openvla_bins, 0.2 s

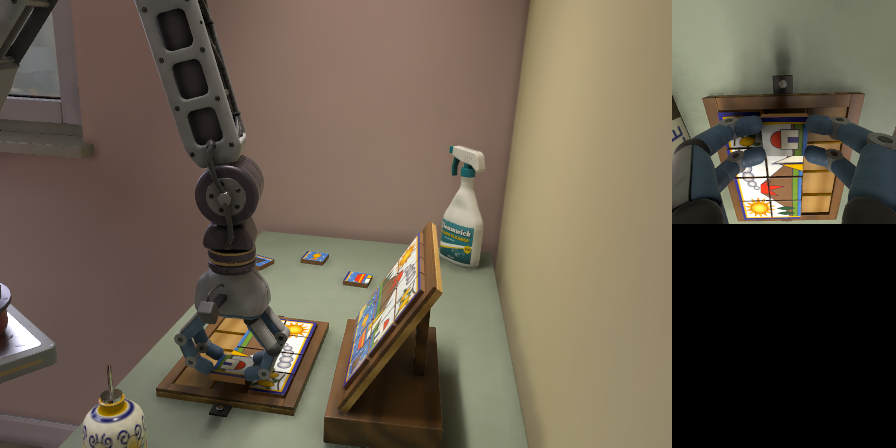R -137 196 805, -4 95 31, -98 -9 16, 42, tips 19 -29 131, 18 30 131, -18 29 131, -18 -28 130. Base. Camera 1242, 4 -95 -31

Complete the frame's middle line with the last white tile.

128 133 129 127 127 127 56 128 128 128 128 128 128 128 128 128 128 128 128 128 128 128
